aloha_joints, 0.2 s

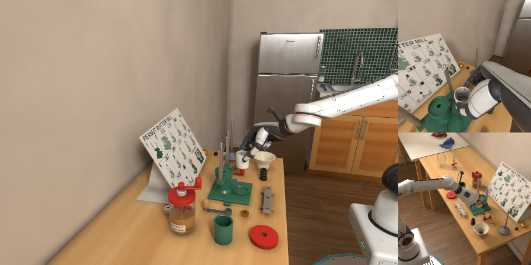R joints -13 -9 120 -66 48 114, 638 25 145, 55 22 -80, 37 -93 1, 29, tips 21 32 176, 21 99 178, 9 64 89, -14 60 80, -31 60 72. Torso joints 304. Base. Camera 545 945 568, 28 -90 -34, -96 -29 -1
[-0.228, -0.160, 2.091, -1.143, 0.839, 1.983, 0.21, 0.021, 0.032, 0.176, 0.021, 0.099, 0.178, 0.009, 0.064, 0.089, -0.014, 0.060, 0.080, -0.031, 0.060, 0.072, 0.304, 0.000, 0.000, 0.000]

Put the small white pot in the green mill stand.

[-0.324, -0.131, 2.090, -1.208, 0.931, 2.076, 0.10, 0.023, 0.056, 0.171, 0.024, 0.075, 0.172, 0.009, 0.064, 0.089, -0.014, 0.060, 0.079, -0.030, 0.059, 0.073, 0.304, 0.000, 0.000, 0.000]
